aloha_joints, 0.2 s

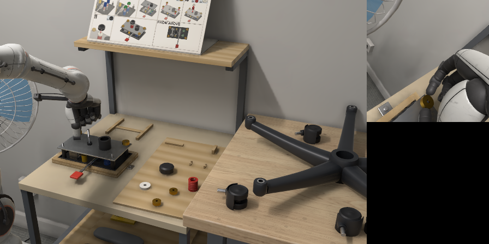R joints -7 3 117 26 30 -56, 604 144 57, 4 3 -100, 87 48 5, 16, tips 23 40 155, 27 90 157, 9 63 104, -14 57 93, -31 57 84. Torso joints 342. Base. Camera -494 -785 785, 81 39 -44, 43 -90 1
[-0.123, 0.048, 2.049, 0.453, 0.530, -0.970, 0.11, 0.023, 0.040, 0.155, 0.027, 0.090, 0.157, 0.009, 0.063, 0.104, -0.014, 0.057, 0.093, -0.031, 0.057, 0.084, 0.342, 0.000, 0.000, 0.000]

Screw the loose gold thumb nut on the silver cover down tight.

[-0.123, 0.048, 2.049, 0.452, 0.529, -0.969, 0.07, 0.008, 0.045, 0.155, 0.041, 0.085, 0.157, 0.009, 0.063, 0.104, -0.014, 0.057, 0.093, -0.030, 0.057, 0.084, 0.342, 0.000, 0.000, 0.000]
